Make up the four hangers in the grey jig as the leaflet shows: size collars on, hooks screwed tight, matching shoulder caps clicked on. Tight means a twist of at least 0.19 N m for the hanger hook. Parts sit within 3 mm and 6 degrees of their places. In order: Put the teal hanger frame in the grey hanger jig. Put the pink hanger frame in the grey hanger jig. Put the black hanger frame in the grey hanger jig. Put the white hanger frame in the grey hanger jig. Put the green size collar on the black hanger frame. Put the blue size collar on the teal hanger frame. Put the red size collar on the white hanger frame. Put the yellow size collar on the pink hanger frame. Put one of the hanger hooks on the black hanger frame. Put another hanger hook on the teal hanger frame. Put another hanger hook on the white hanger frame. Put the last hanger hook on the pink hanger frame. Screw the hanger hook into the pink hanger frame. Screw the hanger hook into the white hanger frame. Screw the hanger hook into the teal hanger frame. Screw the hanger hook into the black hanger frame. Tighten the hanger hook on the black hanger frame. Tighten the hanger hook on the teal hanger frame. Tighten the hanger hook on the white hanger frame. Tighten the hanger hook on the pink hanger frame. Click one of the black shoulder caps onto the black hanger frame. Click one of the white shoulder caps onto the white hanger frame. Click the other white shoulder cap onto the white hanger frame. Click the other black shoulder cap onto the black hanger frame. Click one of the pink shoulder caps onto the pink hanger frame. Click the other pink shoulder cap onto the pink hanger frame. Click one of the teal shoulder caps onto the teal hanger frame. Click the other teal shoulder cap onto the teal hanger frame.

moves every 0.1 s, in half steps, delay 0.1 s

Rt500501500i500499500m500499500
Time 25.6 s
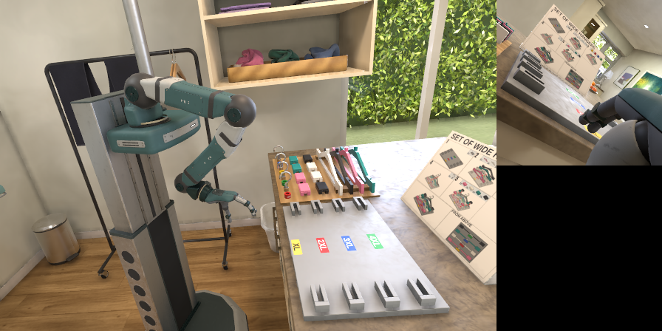C523 R479640459546588487581453466096t515488623i521606624m504606625e489544451

R501496494500502500500t500512501i500488501m500488500
R502490483501506503500t500511501i500487501
R504478462502514505500t500514501i500487501m500488500
R508464437503520506500t500513500i500488500m500488500
R520456414503526508500t500513500i500489500m500488500
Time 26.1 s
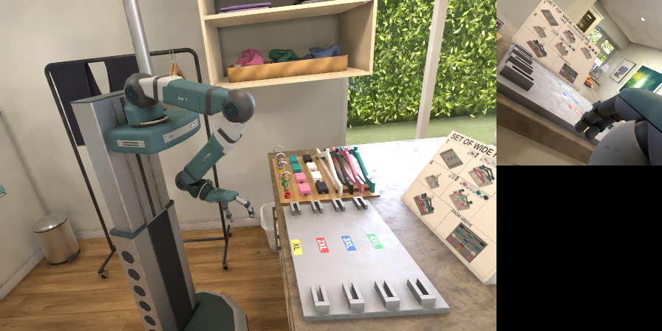C523 R480637454543589485580455461076t515501624i521591626m504593625e488539447

R539450396504526509500t500512500i500490500m500488500
R542446384503526511500t500512500i500489500m500488500
R533442380505526512500t500510500i500488500m500488500
R505436383507528513500t500509500i500488500m500488500
R470428389507530513500t500509500i500494500m500489500
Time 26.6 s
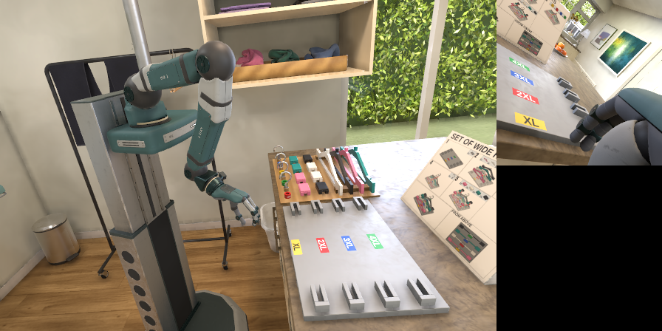C523 R488624426531593480572464441039t515519624i521573626m504574625e479507431

R442424400510532512500t500508500i500494500m500495500
R427424407510534512500t500503500m500496500
R418426410510534512500m500499500
R418430407510532512500t500505499i500495499m500497499
R414432410511532510500t500502500i500500499m500499500
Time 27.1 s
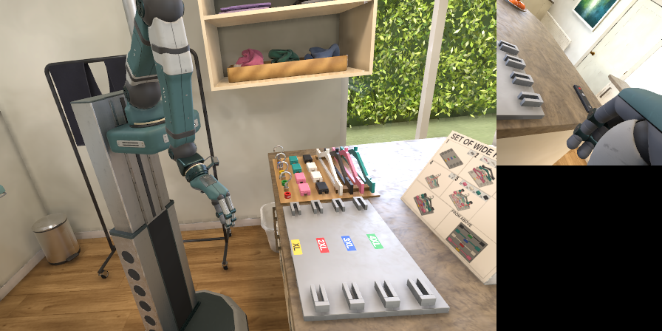C523 R472605402515597482555477420024t515526625i521565626m504566626e453475425

R407430420511534508500i500501500
R396430432511534508500m500501500
R388430442511532508500
R383430452511532506500
R379430464511534506500
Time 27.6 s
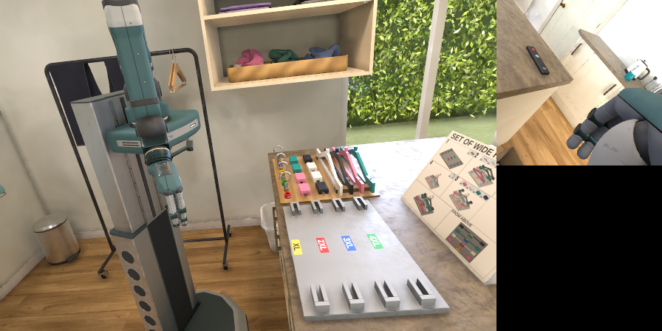C523 R447587384505599490531489406022t515528625i521566626m504565625e427454435

R375432475509534505500
R371434487509534505500
R367442496508536502500
R364450506508536502500
R360460513505538503500
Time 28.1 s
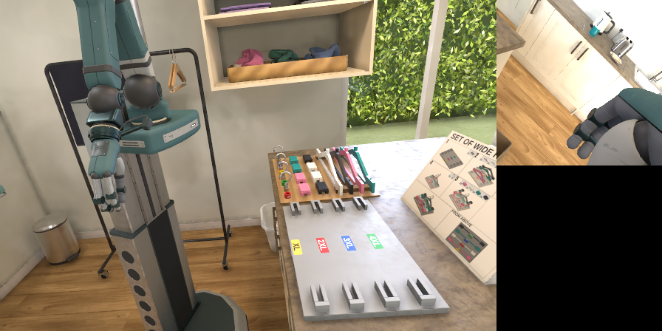C523 R416571381501600497501497400022t515528625i521566626m504566625e412444454

R358466521504540502500
R358476530504540502500
R357484536504540502500
R367492539501538503500
R383496538499534502500
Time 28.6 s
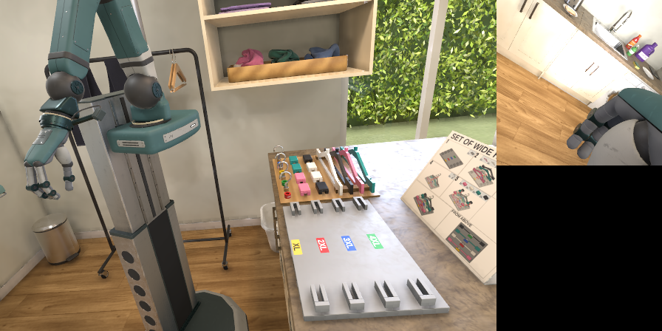C523 R383564387501600500466500406022t515528625i521566626m504566625e406441466

R411498532501524503500
R439498522501516503500
R463500510
R482502504499504502500
hold
